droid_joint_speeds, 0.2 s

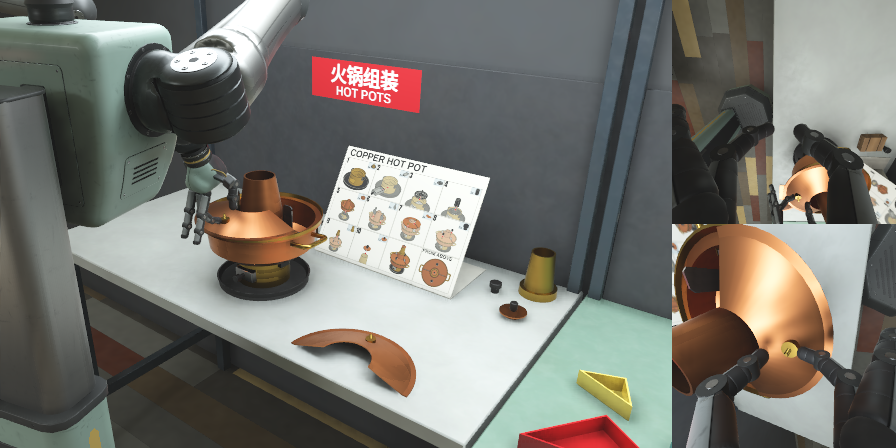R joints 111 -2 -120 120 -70 -13 47, 435 -18 217, 37 -12 -92, -88 28 -39, 32, tips 0 -27 144, 23 102 130, 0 23 145, -23 99 132. L joints 134 55 -135 118 -73 17 -51, 462 329 323, 1 0 -100, 96 -29 1, 21, tips 0 20 145, 23 -102 129, 0 -19 146, -23 -103 129. Torso joints 850. Base. Camera -651 -721 748, 85 34 -40, 37 -93 1

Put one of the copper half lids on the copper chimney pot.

[-0.01, 0.02, -0.01, -0.01, 0.01, -0.01, -0.03, 0.78, 0.000, -0.005, 0.001, 0.000, 0.000, 0.000, 0.000, 0.003, 0.005, 0.000, 0.000, 0.000, 0.00, -0.01, 0.00, 0.00, 0.00, 0.00, 0.01, 0.83, 0.000, 0.000, 0.000, 0.000, 0.000, 0.000, 0.000, 0.000, 0.000, 0.000, 0.000, 0.000, 0.000, 0.000, 0.000, 0.00]
